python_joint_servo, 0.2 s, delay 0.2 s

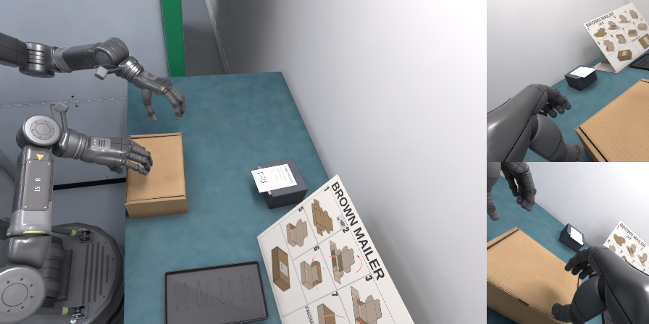R joints 46 23 -68 123 1 -99 71, 431 -34 998, 28 1 -96, 96 -1 28, 58, tips 15 13 125, 21 85 125, 4 87 125, -12 85 121, -27 87 109. L joints 28 34 -26 105 48 -54 17, 530 132 1002, 20 -41 -89, -89 30 -34, 60, tips 15 -9 124, 21 -84 125, 4 -84 125, -12 -84 122, -28 -87 109. Torso joints 386. Base. Camera 549 -560 1671, 20 58 -79, 97 -21 9
right.servo_j([0.796, 0.403, -1.189, 2.154, 0.017, -1.726, 1.235])
right.gripper.move(0.058)
right.move_thumb(0.015, 0.013, 0.125)
right.move_index(0.021, 0.085, 0.125)
right.move_middle(0.004, 0.087, 0.125)
right.move_ring(-0.012, 0.085, 0.121)
right.move_little(-0.027, 0.087, 0.109)
left.servo_j([0.487, 0.585, -0.449, 1.836, 0.843, -0.936, 0.290])
left.gripper.move(0.060)
left.move_thumb(0.015, -0.009, 0.124)
left.move_index(0.021, -0.084, 0.125)
left.move_middle(0.004, -0.084, 0.125)
left.move_ring(-0.012, -0.084, 0.122)
left.move_little(-0.028, -0.087, 0.109)
torso.move(0.386)
base.move(0.000, 0.000, 0.000)

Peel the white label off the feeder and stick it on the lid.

right.servo_j([0.794, 0.496, -1.183, 2.231, -0.031, -1.660, 1.221])
right.gripper.move(0.060)
right.move_thumb(0.015, 0.009, 0.125)
right.move_index(0.021, 0.083, 0.125)
right.move_middle(0.004, 0.084, 0.125)
right.move_little(-0.028, 0.087, 0.109)
left.servo_j([0.611, 0.635, -0.535, 1.657, 1.349, -0.802, -0.425])
left.gripper.move(0.061)
left.move_ring(-0.012, -0.085, 0.122)
left.move_little(-0.027, -0.086, 0.109)
